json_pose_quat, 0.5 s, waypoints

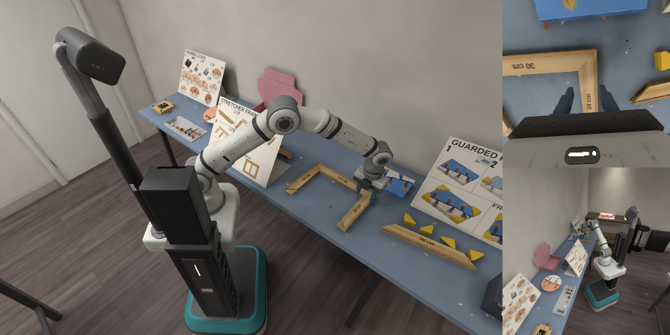R 78 -649 917, 0 0 -100, -68 -74 0, 48. Base. Camera -620 -291 1758, 72 9 -69, 5 -100 -7
{"arm": {"position": [0.078, -0.649, 0.917], "rotation": [0.001, 0.932, -0.363, 0.002], "gripper": 0.048}, "base": [0.000, 0.000, 0.000]}

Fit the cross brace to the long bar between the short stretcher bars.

{"arm": {"position": [0.219, -0.576, 0.945], "rotation": [0.003, 0.990, -0.142, 0.002]}}
